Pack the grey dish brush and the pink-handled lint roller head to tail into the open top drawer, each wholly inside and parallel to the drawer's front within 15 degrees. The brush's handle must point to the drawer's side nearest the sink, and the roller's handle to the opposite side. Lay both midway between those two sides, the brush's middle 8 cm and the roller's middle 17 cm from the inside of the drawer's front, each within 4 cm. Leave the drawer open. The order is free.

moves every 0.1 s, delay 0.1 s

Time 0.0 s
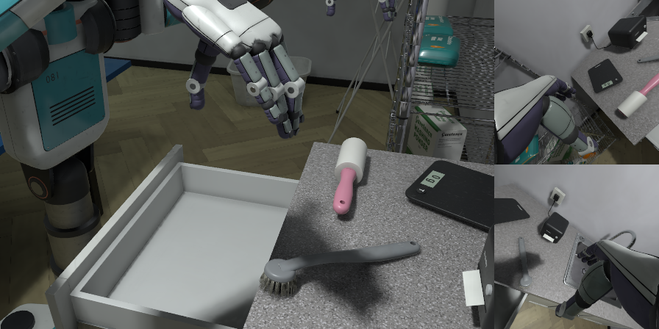C531 R499553364500600500589500455093t515490622i521603619m504605623r487605619l472601598e412545342 L554559488500600500411500545094t515510622i521397619m504395623r487394619l472398598e502560557

hold
R503505502t500504500i500497501m500496500r500496500l500498501 L499504496t500496500i500503501m500504500r500504500l500502501
R508513506500501500500t500507500i500494502m500493500r500493500l500495503 L498511491t500495500i500504501m500505500r500505500l500503502
R514524510500505500500t500510500i500491503m500490500r500490500l500493504 L498521483500499500500t500495500i500504501m500505500r500505500
R520533513500510500500t500511500i500490503m500489500r500490500l500494503 L497529475500497500500t500495500m500505500r500504500
R522537515500514500500t500511500i500489502m500489500r500489500l501493503 L496535470500496500500t500495500m500505500r500505500l500503501
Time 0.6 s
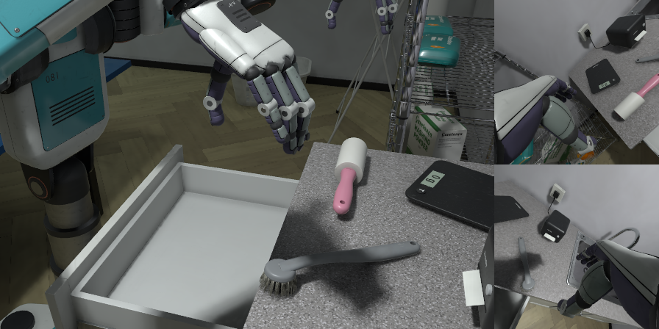C531 R503561368500600500587500450083t515498622i521596621m504597623r488597620l472596601e415547342 L553566482500600500410500544090t515505622i521401620m504400623r488400620l472401600e502562556

R521536515500517500500t500511500i500489501m500489500r500489500l501492503 L496538468500496500500l500503502
R520534514500519500500t500510500i500489501m500489500r500489500l501491503 L496539468500495500500i500501501l500502501
R520533514500519500500t500507500i500494500m500489500r500490500l500490503e530507516 L495539468500494500500i500504501l500499500
R520534514499519500500t500506500i500494500m500495500r500496500l500492502e529507517 L495540469500495500500l500501500
R520534513499519499500t500505500m500496500r500496500l500498501 L496540470499495499500
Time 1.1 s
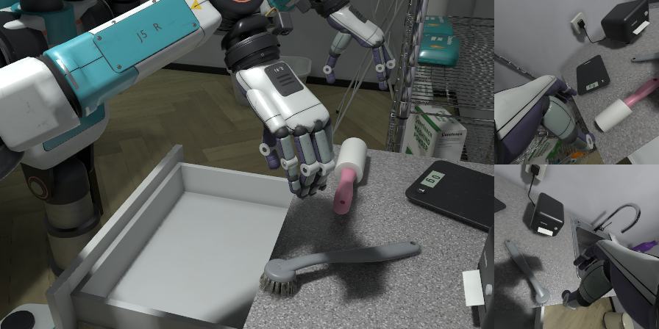C531 R515581375499600500565501424053t515513622i521581623m504580623r488581620l472583606e430553349 L551587464500600500406500535082t515501622i521403621m504404623r488404620l472403601e507570548

R520535513500518499500t500499500l500498501 L496540473499496499500
R519536513500518500500t501512498i500491500m500493499e527513521 L497540477500497500500l501502501
R518538513500516500500t500498500i500499500m500499500e524506521 L498533484
R517541513500513500500t500501500m500501500e521510520 L498524491500499500500
R513536510500508500500e516514516 L499513496l500499500e500503499
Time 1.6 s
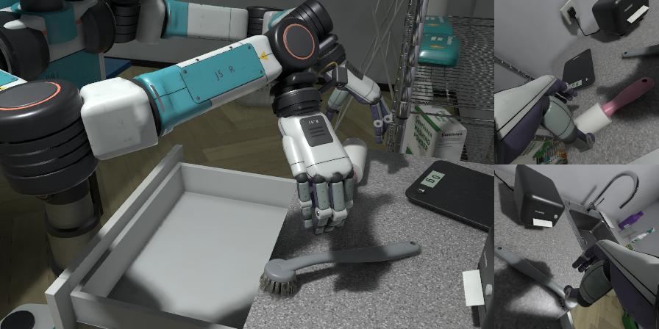C531 R525599382500600500539500408039t516521622i521574623m504575623r488578620l472580607e446558360 L550606453500600500404500529081t515500622i521405621m504404623r488404620l472406602e509580539

R507527505 L500505499
R502515502500501499500
R500505501
L499499501
hold
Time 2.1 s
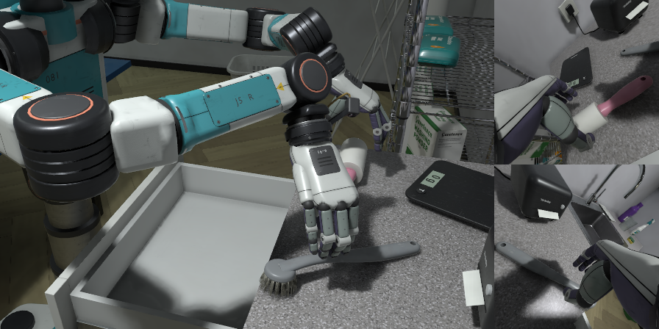C531 R529612385500600500532500405045t515517622i521578623m504578623r488578620l472580607e450564365 L549610452500600500404500529081t515500622i521405621m504404623r488404620l472405602e509581539

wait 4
R499499499
hold
hold
R500500501r500499500 L500501500i500503501
R500506501500499500500t500504500i500496500m500496500r500496500l500496501 L500508500t500496500m500504500r500503500l500503501
